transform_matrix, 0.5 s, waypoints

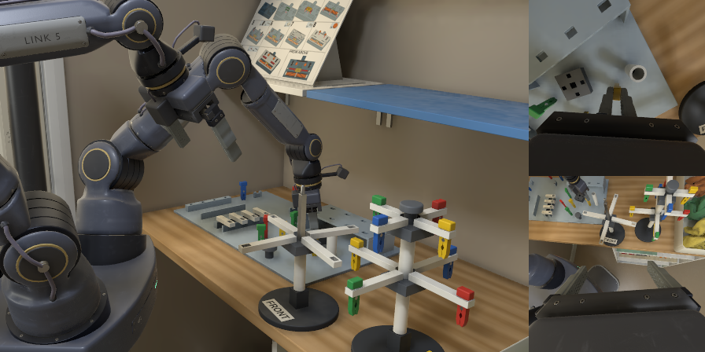R 308 -134 405, 38 41 -83, 73 -68 0, 110. L 523 349 73, 16 0 -99, -3 -100 0, 13. Base. Camera 405 -973 597, -1 96 -28, 100 1 2
right matrix: 0.571 0.729 0.376 0.308 0.606 -0.684 0.406 -0.134 0.553 -0.004 -0.833 0.405; gripper: 0.110
left matrix: 0.987 -0.025 0.160 0.523 -0.025 -1.000 -0.002 0.349 0.160 -0.002 -0.987 0.073; gripper: 0.013
base: 0.000 0.000 0.000

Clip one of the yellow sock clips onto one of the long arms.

right matrix: 0.571 0.729 0.377 0.307 0.606 -0.684 0.405 -0.135 0.553 -0.003 -0.833 0.405
left matrix: 0.910 0.403 0.098 0.533 0.397 -0.915 0.071 0.246 0.118 -0.026 -0.993 0.203; gripper: 0.007
